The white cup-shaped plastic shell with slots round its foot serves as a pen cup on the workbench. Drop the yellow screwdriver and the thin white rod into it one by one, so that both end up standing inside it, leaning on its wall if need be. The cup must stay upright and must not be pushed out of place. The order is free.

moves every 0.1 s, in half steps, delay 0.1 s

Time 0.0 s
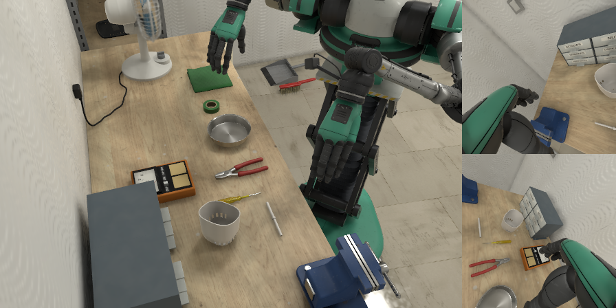C544 R495665515500600500453500412096t515488623i521606624m504606625r487607622l472604602e487645615 L546668421499600501547500588096t515512623i521394624m504394625r487393622l472396602e634656457

hold
Rm500498500
Ri498500500m500481499r500489501l500498501
Ri496500500m500456485r500458494l502476507
Ri495500500m502445462r502437467l506446496
Rm502460457r503450448l507439468
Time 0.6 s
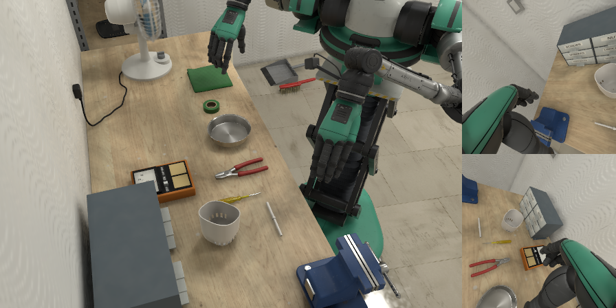C544 R495665515500600500453500412086t515488623i518605624m504571617r487576620l473588608e487645615 L546668421499600501547500588096t515512623i521394624m504394625r487393622l472396602e634656457

Ri498500500m502483470r502478457l505462455
Rl501489465
Rm500499494l500501487
Ri500499500m500500495r500501495l500502494
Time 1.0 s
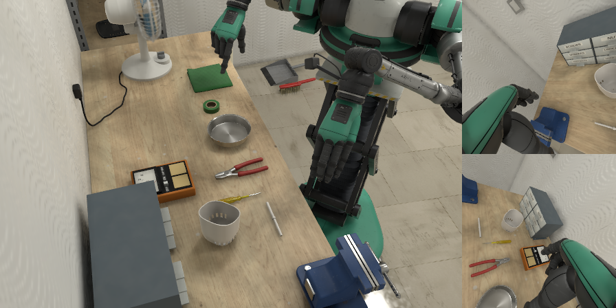C544 R495665515500600500453500412072t515488623i515605624m506543578r490540570l478538563e487645615 L546668421499600501547500588096t515512623i521394624m504394625r487393622l472396602e634656457

R504512490500504500500t500506501i500494501
R511530472500512500500t500511501i500489501
R519552452500518500500t500512501i500486498 L500500500
R525568438500522500500t500510499i500486492
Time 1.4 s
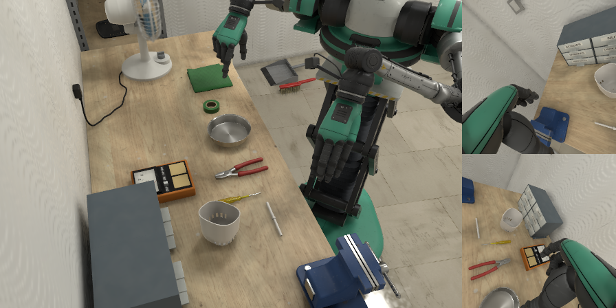C544 R497670510501600500446500416055t515498624i515593625m506544574r490541566l478539560e483651607 L546668422499600501547500588096t515512623i521394624m504394625r487393622l472396602e634656457

R527574431498522500500t500510493i500487484
R529576429498522500500t500513486i501489486
R531576429498520500500t501511484i501490491
R531574429498520500500t501510489i501489498
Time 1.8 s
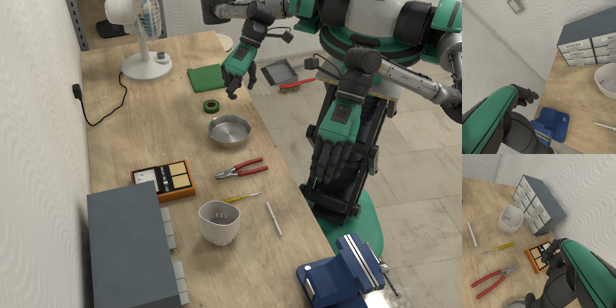C544 R503686495502600499434500425031t516514612i516576608m506544574r490540566l478539560e480667586 L546668421499600501547500588096t515512623i521394624m504394625r487393622l472396602e634656457

R529574429498520502500t501511495i501490500
R529576429500520502500t501510498i501495500e520548418
R529578431500520500500t500505499i500499499
R529576431498520500500t500503498i501494497m500500498r500500499l501500499
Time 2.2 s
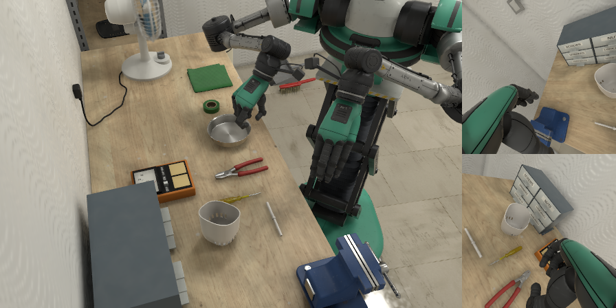C544 R508700482502600498425500434016t517524607i517567608m506544574r490540566l478539560e483675572 L546668421499600501547500588096t515512623i521394624m504394625r487393622l472396602e634656457

R529578431498520500500t500496500i500498500m501500500r500499500l501500500
R527578431498520500500t500502501m500500501
R527578433498522500500t500502500i500499500m500500501
R527580435498524500500t501511497i502491496m500500498r500501498l500500498
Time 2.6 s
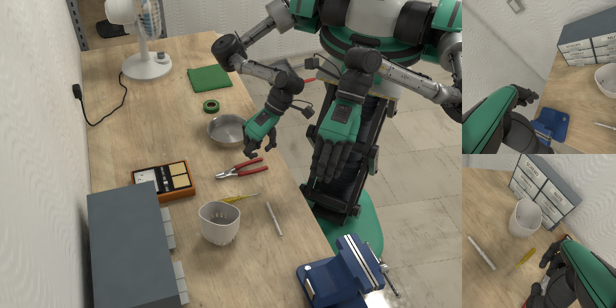C544 R514716468502600498416500446015t517525607i517565608m506543574r490540566l479539560e491684557 L546668421499600501547500588096t515512623i521394624m504394625r487393622l472396602e634656457

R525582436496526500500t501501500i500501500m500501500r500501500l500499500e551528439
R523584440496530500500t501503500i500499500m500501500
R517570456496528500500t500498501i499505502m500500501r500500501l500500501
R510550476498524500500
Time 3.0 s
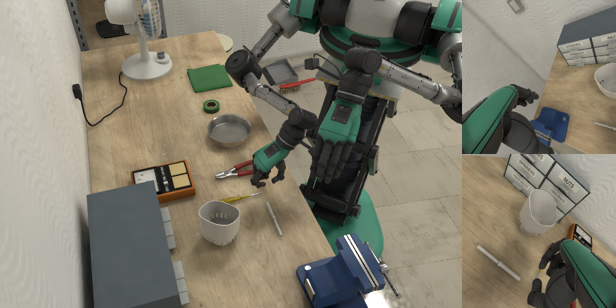C544 R520734455502600496407501463009t518530606i518563607m506544574r490540566l479539560e502691544 L546668421499600501547500588096t515512623i521394624m504394625r487393622l472396602e634656457

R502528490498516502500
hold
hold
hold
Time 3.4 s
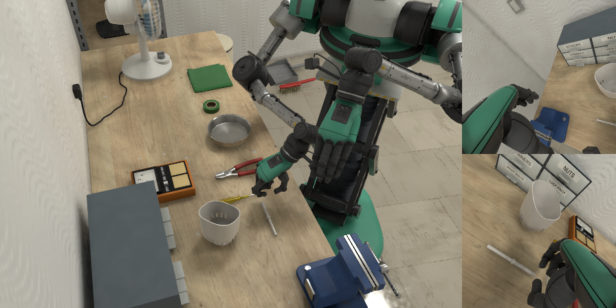C544 R521739453501600495404500472011t518529606i518565607m506544574r490540566l478539560e508693540 L546668421499600501547500588096t515512623i521394624m504394625r487393622l472396602e634656457

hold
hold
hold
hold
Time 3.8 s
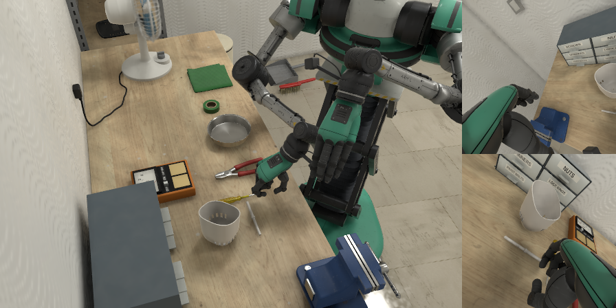C544 R521739453501600495404500472011t518529606i518565607m506544574r490540566l478539560e508693540 L546668421499600501547500588096t515512623i521394624m504394625r487393622l472396602e634656457

hold
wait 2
R472500499
R446500497500500498500
R436498497
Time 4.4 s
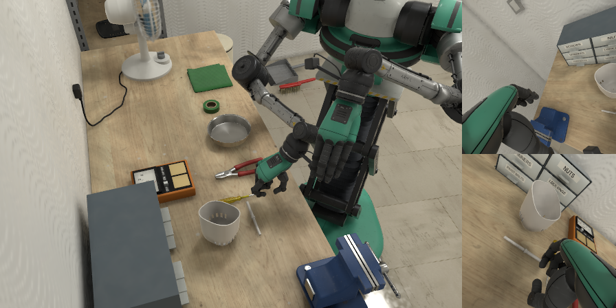C544 R519739453501600495404500472011t518529606i518565607m506544574r490540566l478539560e507693540 L546668421499600501547500588096t515512623i521394624m504394625r487393622l472396602e634656457

R446498495
R466500497
hold
R500498500
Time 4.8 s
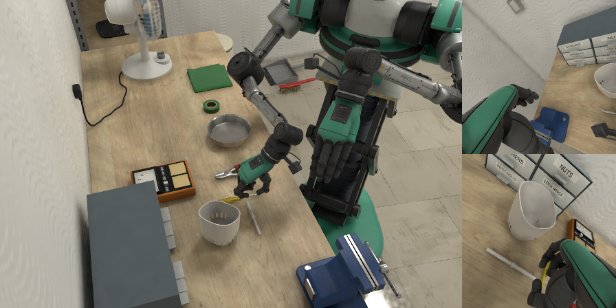C544 R508739452502600495404501472011t518529606i518565607m506544574r490540566l478539560e504692543 L546668422499600501547500588096t515512623i521394624m504394625r487393622l472396602e634656457

hold
hold
R500504500
R498508500
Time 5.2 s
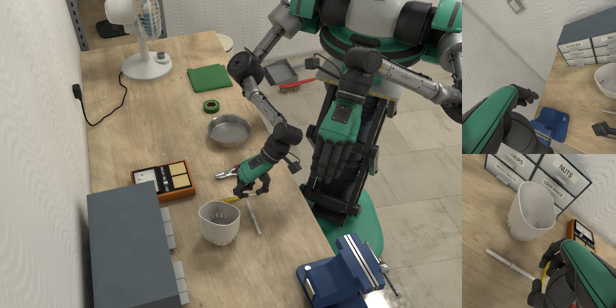C544 R508739452502600495404500472011t518529606i518565607m506544574r490540566l478539560e504692543 L546668421499600501547500588096t515512623i521394624m504394625r487393622l472396602e634656457

R498512500
R498512500
R498512500
R498510500
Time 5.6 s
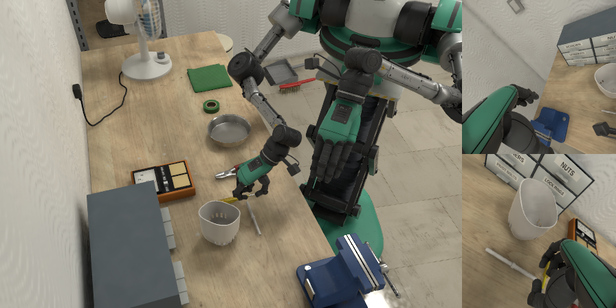C544 R507741452502600495404500472011t518529606i518565607m506544574r490540566l478539560e505692543 L546668421499600501547500588096t515512623i521394624m504394625r487393622l472396602e634656457

R498510500e500496498
R498510500
R498510500
R498514502
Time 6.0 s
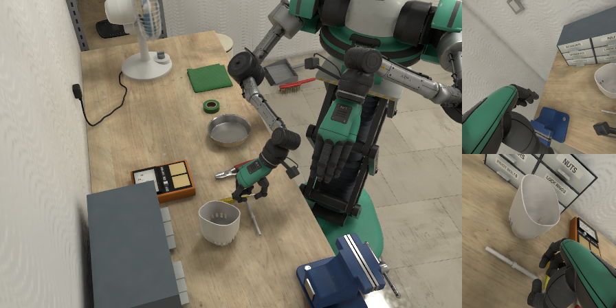C544 R507744451502600495404500472011t518529606i518565607m506544574r490540566l478539560e505692543 L546668421499600501547500588096t515512623i521394624m504394625r487393622l472396602e634656457

R498512500500500502500
R500510500
R502510500
R500510500
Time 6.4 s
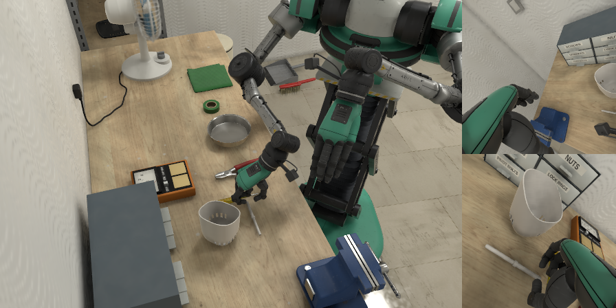C544 R506746452501600495404500472011t518529606i518565607m506544574r490540566l478539560e505693543 L546668421499600501547500588096t515512623i521394624m504394625r487393622l472396602e634656457

R500510500
R500510500
R500512500
R500512500
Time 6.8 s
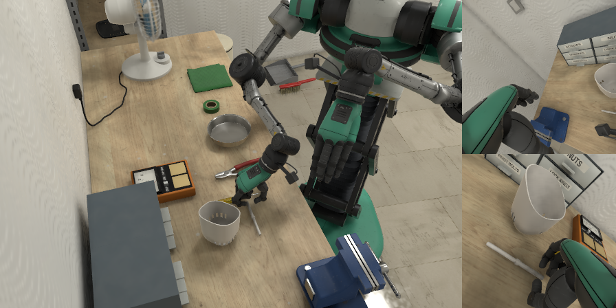C544 R506748452501600495404500472011t518529606i518565607m506544574r490540566l478539560e506694543 L546668421499600501547500588096t515512623i521394624m504394625r487393622l472396602e634656457

R500512500
R500510502
R500510502
R500508500
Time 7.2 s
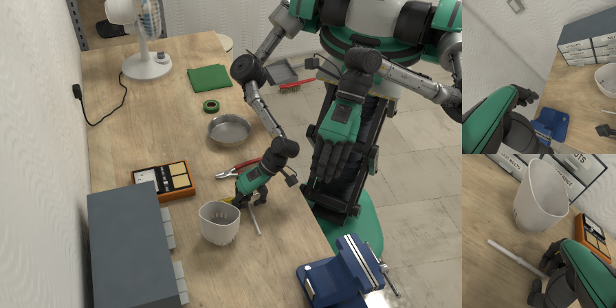C544 R506751452501600495404500472011t518529606i518565607m506544574r490540566l478539560e506694543 L546668421499600501547500588096t515512623i521394624m504394625r487393622l472396602e634656457

R500504500
hold
hold
R498500500
R494502500
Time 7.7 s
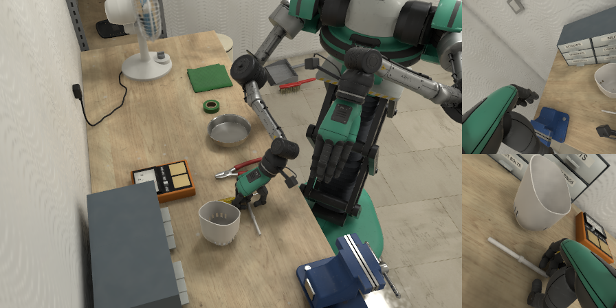C544 R506752452501600495404500472011t518529606i518565607m506544574r490540566l478539560e507695543 L546668421499600501547500588096t515512623i521394624m504394625r487393622l472396602e634656457

R492504502
R494508502t500499501
R502500500
Ri499501501
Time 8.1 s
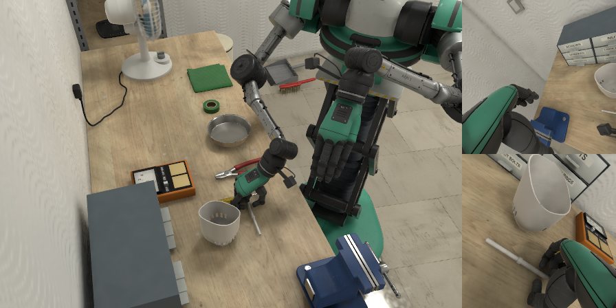C544 R506752452501600495404500472011t518529606i518565607m506544574r490540566l478539560e507695543 L546668422499600501547500588096t515512623i521394624m504394625r487393622l472396602e634656457

hold
hold
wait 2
Rt500505500i500495500
hold
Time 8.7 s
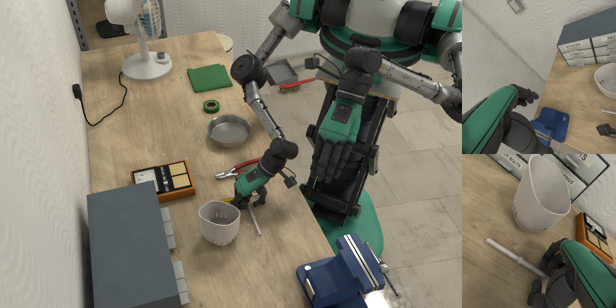C544 R506752452501600495404500472011t517528606i517565608m506544574r490540566l478539560e507695543 L546668422499600501547500588096t515512623i521394624m504394625r487393622l472396602e634656457

hold
Ri500495500
Rt500501500
Rt500502500i500495500
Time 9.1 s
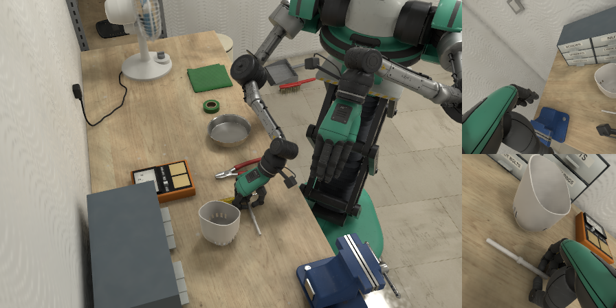C544 R506752452501600495404500472003t517533606i518558608m506544574r490540566l478539560e507695543 L546668422499600501547500588096t515512623i521394624m504394625r487393622l472396602e634656457

Rt500503500i500495500
Rt500503500
Rt500499500i500501500
Rt500501499i500499499r500500499l500500499
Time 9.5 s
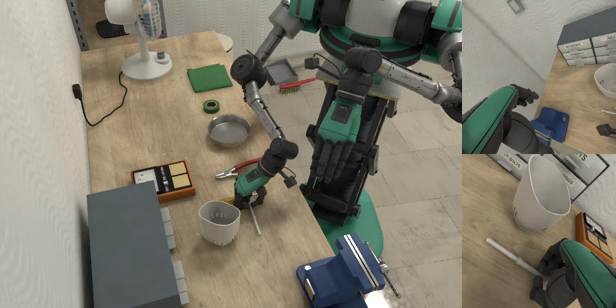C544 R506752452501600495404500472000t517535607i519555608m506544574r490540566l478539560e507695543 L546668422499600501547500588096t515512623i521394624m504394625r487393622l472396602e634656457

Rt501503498i501496498m500500497r500500497l501500497
Rt501505497i501495497
Rm500500497r500500497l501501497
Rt501506498i501495498m500500497r500500497l501500497
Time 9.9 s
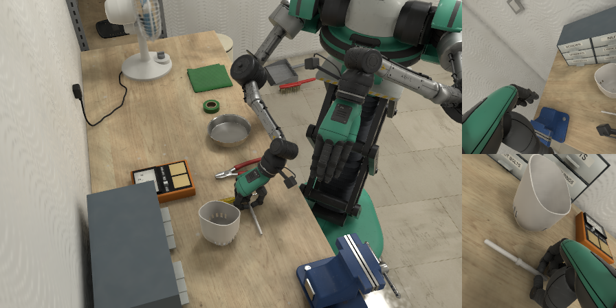C544 R506752452501600495404500472000t518536605i519554606m507544571r490540563l479539557e507695543 L546668421499600501547500588096t515512623i521394624m504394625r487393622l472396602e634656457

Rm500500497l500500498
Rm500500497r500500497l500500498
Rt500505498m500500497l500500498
R500494500m500500497r500501497l500501498
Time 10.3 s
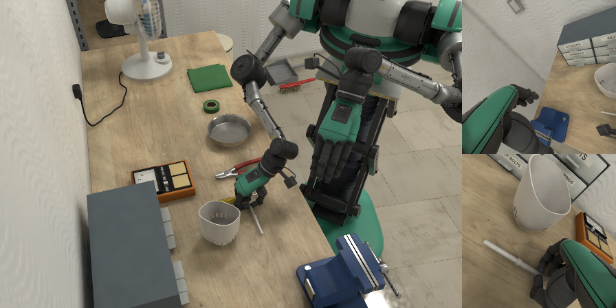C544 R506752452501600495404500472000t518536606i519554607m507544567r490540559l479540554e507695543 L546668422499600501547500588096t515512623i521394624m504394625r487393622l472396602e634656457

R500484500
R500468498502494504500m500500497r500501498l500501498
R498454498506484514500
R496446496508476522500
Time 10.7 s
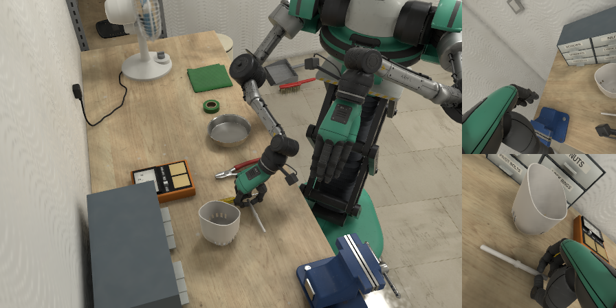C544 R506748451499600496405498469000t517536606i519554607m507544564r490541557l478541552e506694543 L546668421499600501547500588096t515512623i521394624m504394625r487393622l472396602e634656457

R494446494508474524500t501506498i500494498m500501499r499501499l500501499
R492450492510472524500
R490450490509472526500
R490450490508472524500e482470496
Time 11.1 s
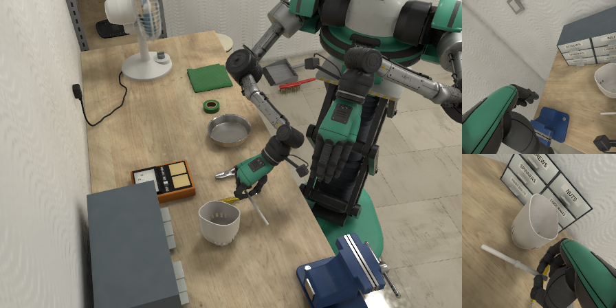C544 R504737450481598500415484451000t517536607i519554608m507545563r490542556l478542551e503690543 L546668421499600501547500588096t515512623i521394624m504394625r487393622l472396602e634656457

R490452488508472524500e482468498
R488452486510472524500
R486454486509472526500
R486456486508472524500
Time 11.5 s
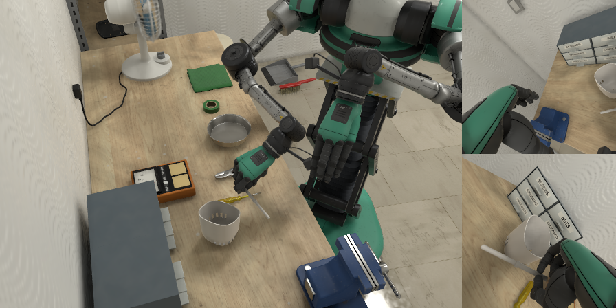C544 R501726447464593500431473433000t517536607i519554608m507545563r490542556l478542551e500683542 L546668421499600501547500588096t515512623i521394624m504394625r487393622l472396602e634656457

R484458486508472524500
R482458484508472524500
R482460484507472526500
R482462482509472526500
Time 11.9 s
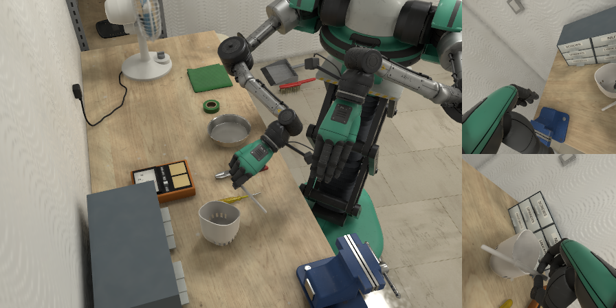C544 R497717444448585496452466419000t517536607i519554608m507545563r490542556l478542551e496678543 L546668421499600501547500588096t515512623i521394624m504394625r487393622l472396602e634656457

R484464482510472524500
R482466482508472524500
R480468482508470524500e482472510
R480470482508472524500
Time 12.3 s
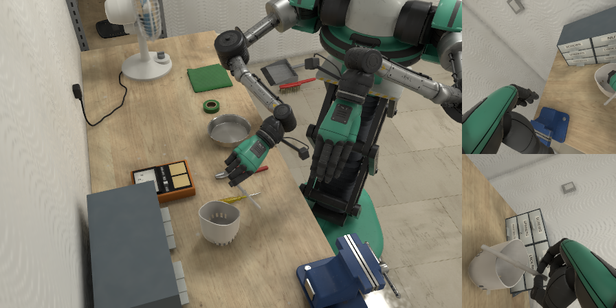C544 R493710439434574489476465409000t517536607i519554608m507545562r490542556l478542551e493674544 L546668421499600501547500588096t515512623i521394624m504394625r487393622l472396602e634656457

R480472482508472524500
R482474480510472524500
R480476482509472526500
R480478482508472524500
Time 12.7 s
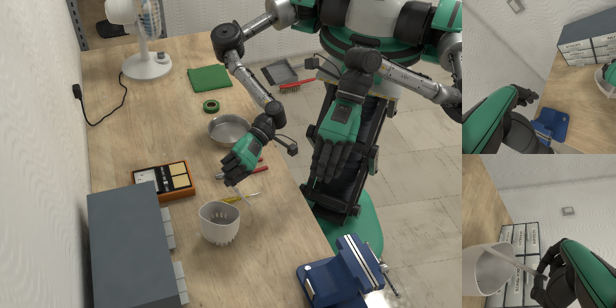C544 R488704435425562479501469405000t517536607i519554608m507545562r490542556l478542551e490669546 L546668421499600501547500588096t515512623i521394624m504394625r487393622l472396602e634656457

R480480482508470524500
R482482482508470524500
R480486484508472524500
R480488484508472524500
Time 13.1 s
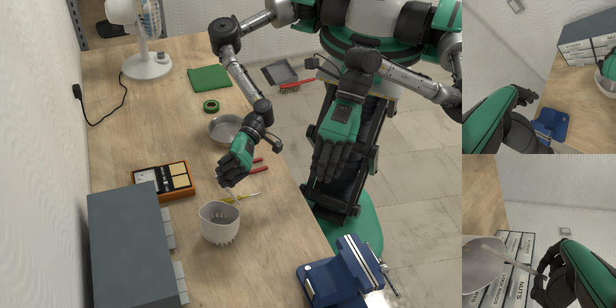C544 R483699430420548464529478407000t517536607i519554608m507545562r490542556l478542551e488665549 L546668421499600501547500588096t515512623i521394624m504394625r487393622l472396602e634656457

R484490484509472526500
R484492484509472526500e494478506
R484496484508472524500e494476508
R486498488508474520500e496486504
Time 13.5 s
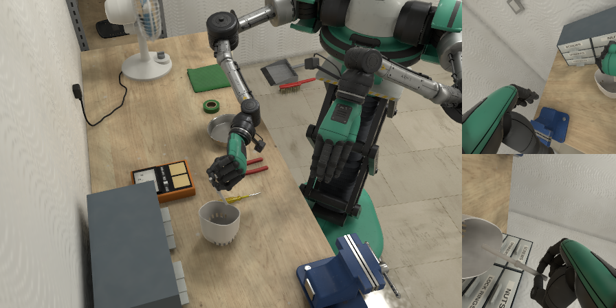C544 R480697426421537452548490413000t517536607i519554608m507545562r490542556l478542551e487662550 L546668421499600501547500588096t515512623i521394624m504394625r487393622l472396602e634656457

R490500492506480516500e496490506
R494500496504488510500e498494502
hold
Rt502506497i501495497r500501500
